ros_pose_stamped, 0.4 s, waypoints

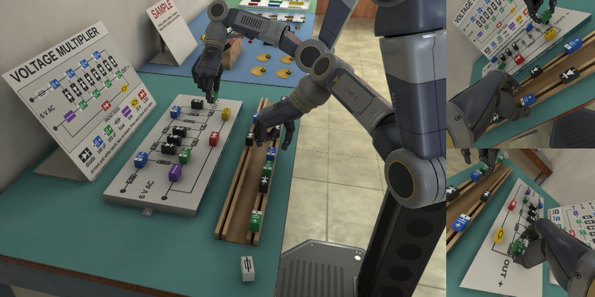R 465 -162 80, 0 0 -100, 12 99 0, 19, tips 15 23 124, 14 69 125, 7 45 63, -10 43 56, -22 41 51. L 261 31 65, 0 0 -100, -100 0 0, 30, tips 15 -16 125, 15 -78 126, 7 -44 74, -10 -40 66, -21 -39 60. Base. Camera 199 811 583, 19 -80 -57, -97 -23 0
right_pose: {position: {x: 0.4655, y: -0.1618, z: 0.0802}, orientation: {x: -0.060, y: -0.998, z: -0.001, w: 0.002}}
right_gripper: {position: 0.0187}
right_thumb: {thumb_x: 0.0151, thumb_y: 0.0231, thumb_z: 0.1241}
right_index: {index_x: 0.0145, index_y: 0.0689, index_z: 0.1251}
right_middle: {middle_x: 0.0069, middle_y: 0.0448, middle_z: 0.0626}
right_ring: {ring_x: -0.0100, ring_y: 0.0432, ring_z: 0.0557}
right_little: {little_x: -0.0219, little_y: 0.0415, little_z: 0.0507}
left_pose: {position: {x: 0.2606, y: 0.0306, z: 0.0652}, orientation: {x: 0.705, y: -0.709, z: 0.001, w: 0.002}}
left_gripper: {position: 0.0296}
left_thumb: {thumb_x: 0.0149, thumb_y: -0.0160, thumb_z: 0.1245}
left_index: {index_x: 0.0150, index_y: -0.0777, index_z: 0.1257}
left_middle: {middle_x: 0.0065, middle_y: -0.0436, middle_z: 0.0739}
left_ring: {ring_x: -0.0097, ring_y: -0.0402, ring_z: 0.0661}
left_little: {little_x: -0.0211, little_y: -0.0388, little_z: 0.0598}
base: {forward: 0.0000, left: 0.0000, turn_left: 0.000}

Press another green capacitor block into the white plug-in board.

right_pose: {position: {x: 0.4698, y: -0.1579, z: 0.0608}, orientation: {x: -0.002, y: -1.000, z: -0.002, w: 0.001}}
right_gripper: {position: 0.0033}
right_thumb: {thumb_x: 0.0160, thumb_y: 0.0366, thumb_z: 0.1212}
right_index: {index_x: 0.0166, index_y: 0.0563, index_z: 0.1222}
right_middle: {middle_x: 0.0069, middle_y: 0.0448, middle_z: 0.0625}
right_ring: {ring_x: -0.0103, ring_y: 0.0426, ring_z: 0.0558}
right_little: {little_x: -0.0215, little_y: 0.0415, little_z: 0.0507}
left_pose: {position: {x: 0.2603, y: 0.0306, z: 0.0652}, orientation: {x: 0.706, y: -0.708, z: 0.002, w: 0.002}}
left_gripper: {position: 0.0297}
left_thumb: {thumb_x: 0.0150, thumb_y: -0.0164, thumb_z: 0.1246}
left_middle: {middle_x: 0.0057, middle_y: -0.0432, middle_z: 0.0734}
left_ring: {ring_x: -0.0098, ring_y: -0.0403, ring_z: 0.0658}
left_little: {little_x: -0.0213, little_y: -0.0392, little_z: 0.0596}
base: {forward: 0.0001, left: -0.0001, turn_left: 0.000}
